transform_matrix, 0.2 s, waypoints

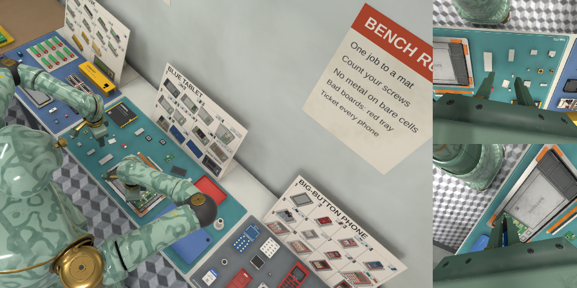R 356 -60 71, 1 0 -100, 65 76 0, 11. L 406 210 85, 0 0 -100, 18 98 0, 43. Base. Camera 57 -499 1282, 48 27 -84, 68 -72 15
right matrix: -0.760 0.650 0.008 0.356 0.650 0.760 -0.003 -0.060 -0.008 0.003 -1.000 0.071; gripper: 0.011
left matrix: -0.984 0.181 -0.003 0.406 0.181 0.984 -0.001 0.210 0.002 -0.001 -1.000 0.085; gripper: 0.043
base: 0.000 0.000 0.000

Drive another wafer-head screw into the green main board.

right matrix: -0.771 0.637 0.002 0.356 0.637 0.771 0.001 -0.060 -0.001 0.002 -1.000 0.072; gripper: 0.000
left matrix: -0.984 0.181 -0.003 0.406 0.181 0.984 -0.001 0.210 0.003 -0.001 -1.000 0.085
